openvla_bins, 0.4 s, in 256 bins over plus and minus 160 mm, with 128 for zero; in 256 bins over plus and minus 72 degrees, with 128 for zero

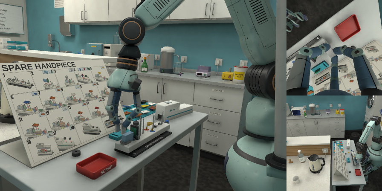R -71 74 647, -15 99 7, -98 -16 8, 17, tips 0 -21 147, 6 3 140, -18 12 147. Base. Camera 327, 4 -98 -22

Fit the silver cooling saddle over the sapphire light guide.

146 128 156 128 128 128 2 128 128 128 128 128 128 128 128 128 128 128 128
